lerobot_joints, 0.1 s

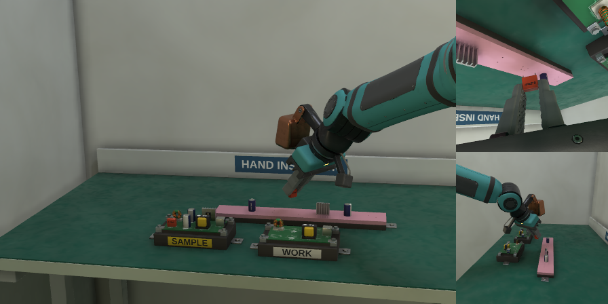R joints -44 -21 131 28 35 -42, 373 382 94, 24 60 -76, -93 37 0, 17. Camera -851 -83 491, 87 44 -24, 44 -90 -2
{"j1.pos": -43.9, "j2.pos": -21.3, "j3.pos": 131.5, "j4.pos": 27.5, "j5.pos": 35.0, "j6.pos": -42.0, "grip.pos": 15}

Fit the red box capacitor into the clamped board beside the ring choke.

{"j1.pos": -53.1, "j2.pos": -25.4, "j3.pos": 134.1, "j4.pos": 4.4, "j5.pos": 30.3, "j6.pos": -6.4, "grip.pos": 0}
